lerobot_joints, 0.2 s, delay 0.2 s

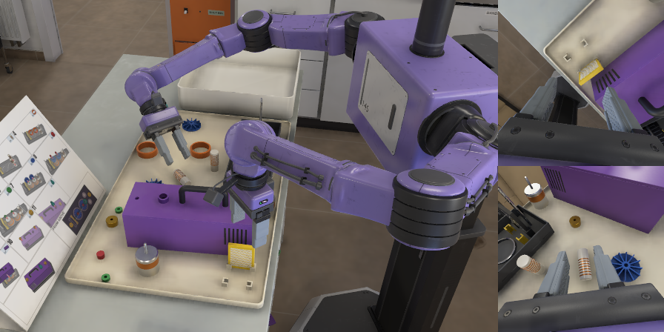R joints 81 41 81 59 113 101 -138, 554 -194 939, -31 73 -61, 92 39 0, 38. L joints 113 45 66 114 75 92 55, 449 151 1001, 0 0 -100, 32 -95 0, 70. Torso joints 786. Base. Camera 628 876 1742, -19 -76 -62, -98 22 2
{"right_j1.pos": 81.0, "right_j2.pos": 41.2, "right_j3.pos": 80.8, "right_j4.pos": 58.8, "right_j5.pos": 113.2, "right_j6.pos": 101.2, "right_j7.pos": -137.6, "right_grip.pos": 41, "left_j1.pos": 113.5, "left_j2.pos": 45.5, "left_j3.pos": 65.6, "left_j4.pos": 114.3, "left_j5.pos": 74.9, "left_j6.pos": 91.9, "left_j7.pos": 55.5, "left_grip.pos": 75, "t1.pos": 786.3, "forward.pos": 0.0, "left.pos": 0.0, "turn_left.pos": 0.0}

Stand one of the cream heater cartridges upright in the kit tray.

{"right_j1.pos": 79.1, "right_j2.pos": 40.4, "right_j3.pos": 81.3, "right_j4.pos": 56.7, "right_j5.pos": 114.8, "right_j6.pos": 101.9, "right_j7.pos": -139.6, "right_grip.pos": 41, "left_j1.pos": 111.9, "left_j2.pos": 44.1, "left_j3.pos": 67.1, "left_j4.pos": 112.9, "left_j5.pos": 74.4, "left_j6.pos": 92.6, "left_j7.pos": 75.5, "left_grip.pos": 75, "t1.pos": 786.3, "forward.pos": -0.2, "left.pos": 0.0, "turn_left.pos": 0.0}
